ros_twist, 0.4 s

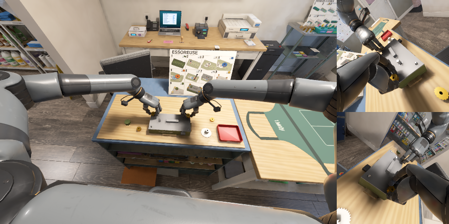R 531 -64 84, 1 0 -100, -5 100 0, 17, tips 17 29 124, 25 63 124, 6 63 125, -13 42 57. L 524 137 83, 0 0 -100, 2 100 0, 17, tips 17 -28 123, 25 -62 124, 6 -62 124, -14 -42 56. Base. Head 6 53. Camera 124 6 643, 60 6 -80, 10 -99 0

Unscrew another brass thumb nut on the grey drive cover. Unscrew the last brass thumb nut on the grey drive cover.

right_twist: {linear: {x: 0.002, y: -0.002, z: 0.002}, angular: {x: 0.01, y: 0.01, z: 1.10}}
right_gripper: {position: 0.002}
right_thumb: {thumb_x: 0.000, thumb_y: 0.000, thumb_z: 0.000}
right_index: {index_x: 0.000, index_y: 0.000, index_z: 0.000}
right_middle: {middle_x: 0.000, middle_y: 0.000, middle_z: 0.000}
right_ring: {ring_x: 0.000, ring_y: 0.000, ring_z: 0.000}
left_twist: {linear: {x: 0.000, y: 0.002, z: 0.000}, angular: {x: 0.01, y: 0.01, z: 1.11}}
left_gripper: {position: 0.002}
left_thumb: {thumb_x: 0.000, thumb_y: 0.000, thumb_z: 0.000}
left_index: {index_x: 0.000, index_y: 0.000, index_z: 0.000}
left_middle: {middle_x: 0.000, middle_y: 0.000, middle_z: 0.000}
left_ring: {ring_x: 0.000, ring_y: 0.000, ring_z: 0.000}
cmd_vel: {linear: {x: 0.000, y: 0.000}, angular: {z: 0.000}}
head: {pan: 0.00, tilt: 0.00}
